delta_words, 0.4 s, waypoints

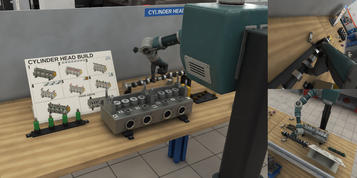R 153 547 1347, 6 99 -15, 67 7 74, 50, tips 17 9 126, 15 104 120, 6 44 66, -9 40 58, -21 41 53. Base. Camera 640, 1 42 91, 100 -3 0

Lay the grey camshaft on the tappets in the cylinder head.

R right 2 up 18 away 4 tipaway 1 close 15t503557481i507426484m500500497r499502498l500501498 B500500500
